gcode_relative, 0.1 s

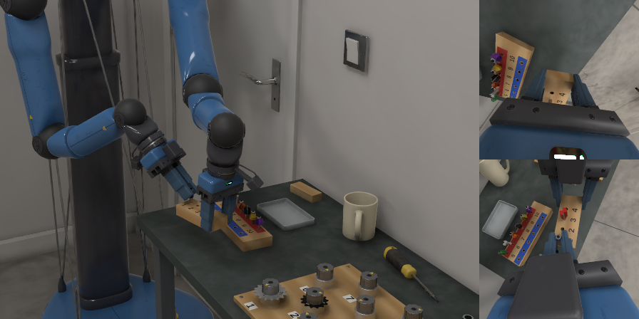R 533 10 910, 59 38 -71, 55 -84 1, 12. L 637 29 878, -13 -4 -99, 26 -97 0, 49. Camera 2046 -680 1671, -81 44 -38, 47 88 1

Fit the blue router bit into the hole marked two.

T1 G91 G1 X0.3 Y0.0 Z2.8 A0.0 B0.0 C0.0 S0.1
T2 G91 G1 X0.0 Y0.0 Z0.0 A0.0 B0.0 C0.0 S39.2
